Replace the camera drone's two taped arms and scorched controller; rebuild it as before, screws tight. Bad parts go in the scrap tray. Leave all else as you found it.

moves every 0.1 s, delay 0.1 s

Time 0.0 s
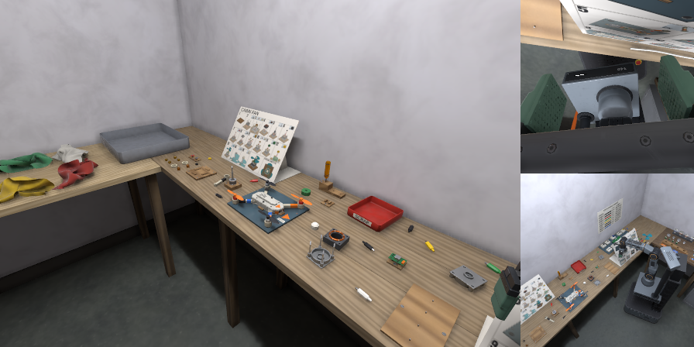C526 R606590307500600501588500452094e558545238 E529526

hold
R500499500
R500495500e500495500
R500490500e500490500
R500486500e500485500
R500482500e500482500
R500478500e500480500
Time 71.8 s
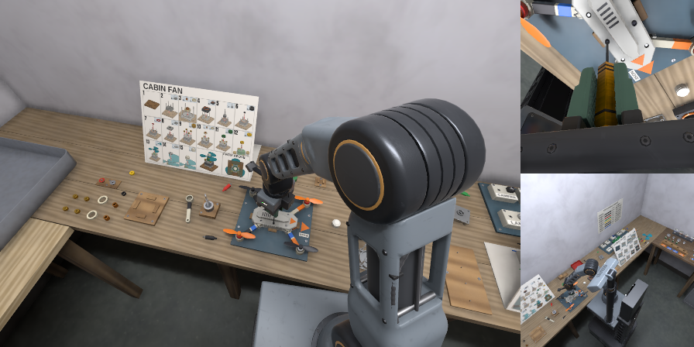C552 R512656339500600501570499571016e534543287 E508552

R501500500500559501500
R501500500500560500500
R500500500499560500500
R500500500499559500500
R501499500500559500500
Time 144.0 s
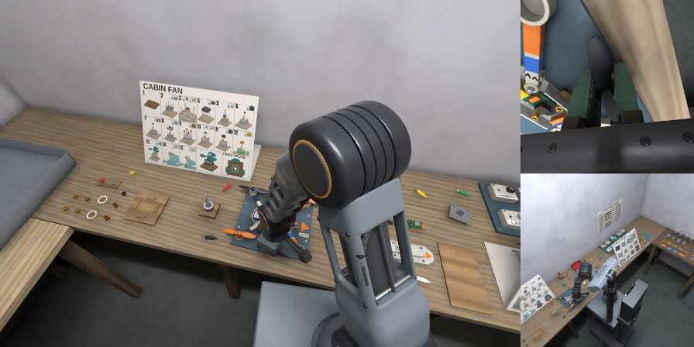C552 R511679321499600501448500414017e525550295 E508552

hold
hold
hold
hold
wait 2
R500483500500500500496
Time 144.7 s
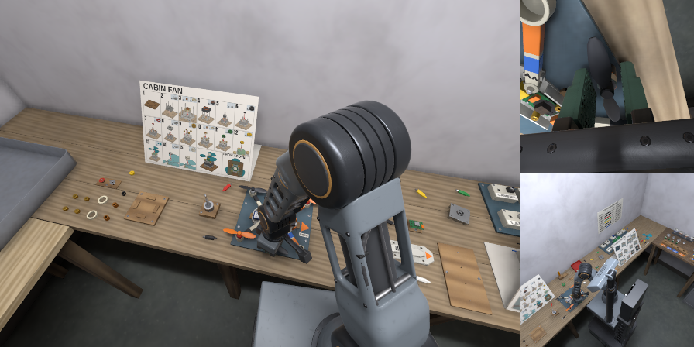C552 R511679321499600501448500414028e525550295 E508552

R503469502500502500500
R520476507500515500500
R536494513499530500500
R538510515499537500500
R530518511500535499500
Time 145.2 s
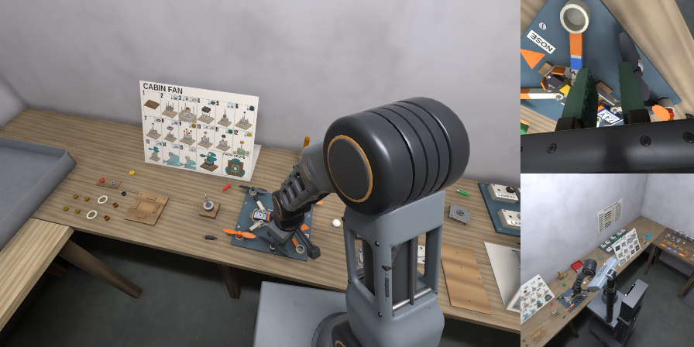C552 R521671325499600500426499433024e533545290 E508552

R516520505500522499500
R505519501
R501516500
R500513500
R500507500
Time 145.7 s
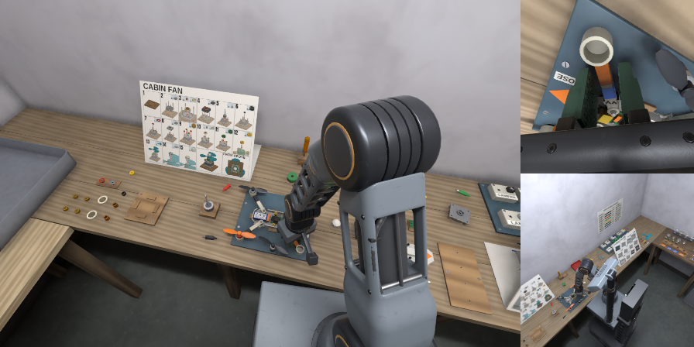C552 R527681327500600500411500455024e535551300 E508552

hold
hold
R501500500500501500476
R501500501
R501500501
hold
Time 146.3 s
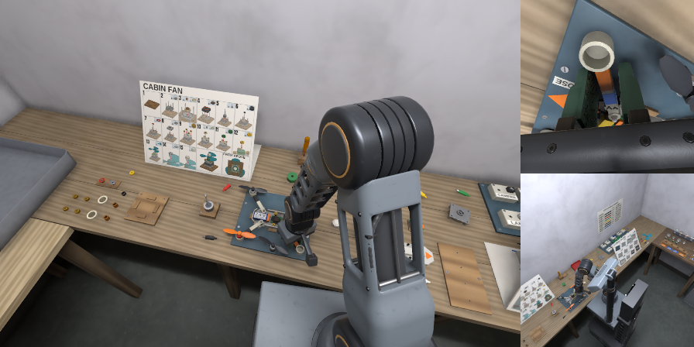C552 R527682327500600500411500455024e534552301 E508552

hold
hold
hold
hold
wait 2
R500492500
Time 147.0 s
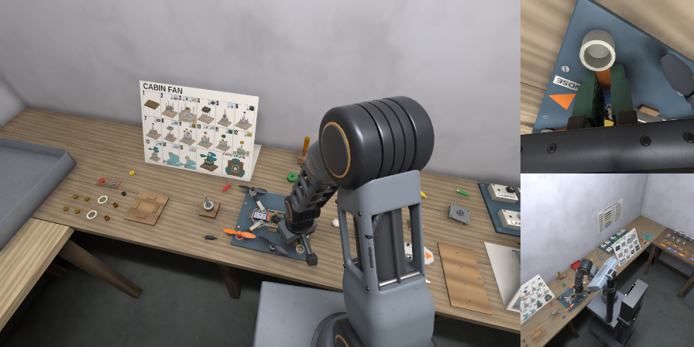C552 R527682328500600500411500455011e534552302 E508552

R500484500
R500479500
R502478502500499500500
R509476509500495500500
R518475518500491500500
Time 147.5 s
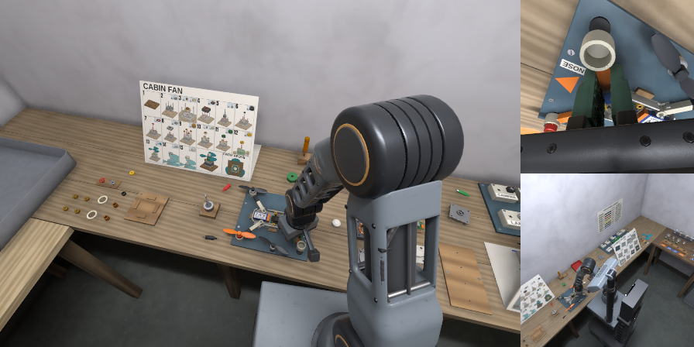C552 R528674328500600501411500455011e537547294 E508552

R528481531500489500500
R536488540500489500500
R541495543500489499500
R542498544500488499500
R541500544500488499500
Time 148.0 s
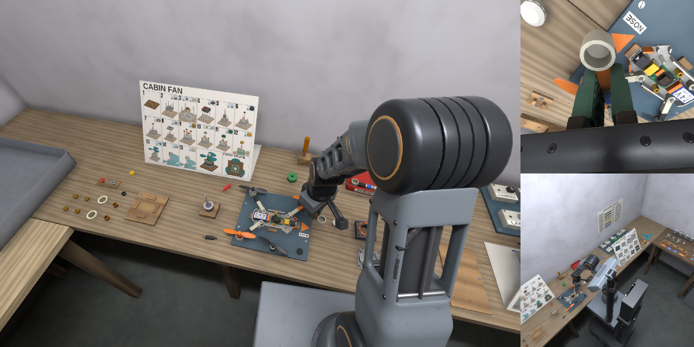C552 R543665344499600501421500439011e546546295 E508552

R541501544500489500500
R542501544501489500500
R542501544501488499500
R541501545500488499500
R541502545500489500500
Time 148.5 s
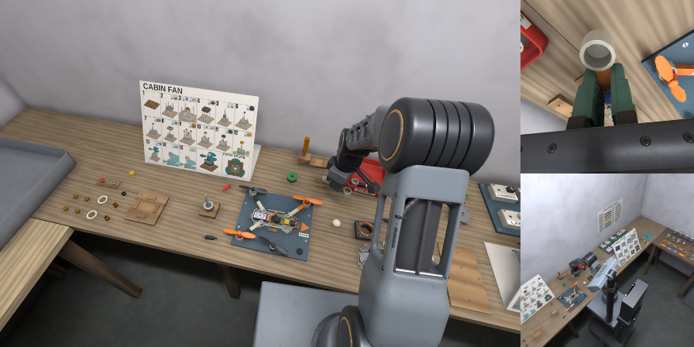C552 R566665368500600500436500423011e556557308 E508552

R541502544501489500500
R541503544501489499500
R539504542501488499500
R537507539500488500500
R529511531500489500500
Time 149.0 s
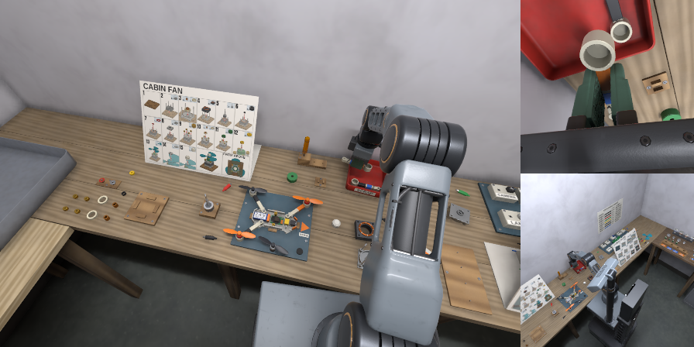C552 R588665391500600500454500411011e567575320 E508552

R519515522501490499500
R509511512501493499500
hold
hold
hold
